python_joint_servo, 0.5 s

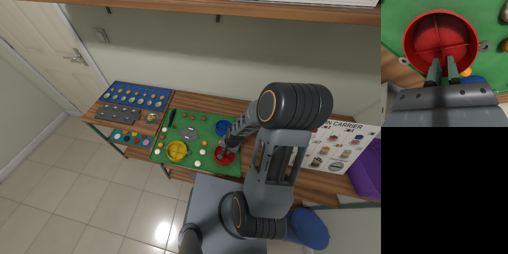R joints -10 29 135 0 16 -154, 367 57 47, 1 0 -100, 28 96 0, 16. Torso joints 547. Base. Head 14 55. Camera 9 184 744, 55 14 -82, 25 -97 0
arm.servo_j([-0.183, 0.500, 2.358, 0.005, 0.276, -2.685])
arm.gripper.move(0.016)
torso.move(0.547)
base.move(0.000, 0.000, 0.000)
head.move(0.253, 0.968)

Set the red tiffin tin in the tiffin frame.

arm.servo_j([-0.184, 0.586, 2.342, 0.008, 0.205, -2.685])
